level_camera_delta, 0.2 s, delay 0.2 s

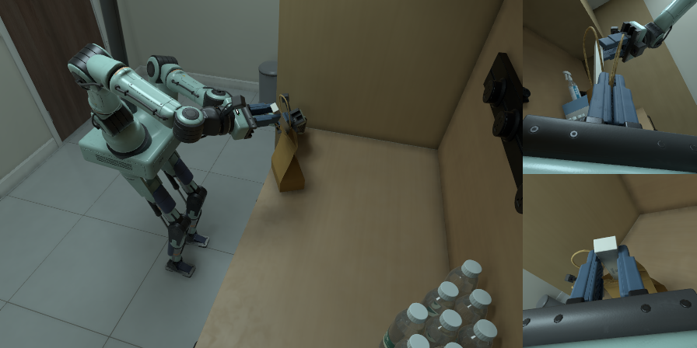R 27 499 759, 85 19 48, 39 39 -84, 22. L 64 606 891, -29 -60 -74, -86 50 -6, 6. Camera 801, 0 68 73, 100 0 0

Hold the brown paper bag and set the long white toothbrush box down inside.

R511515511492502508495 L502498500499501505494
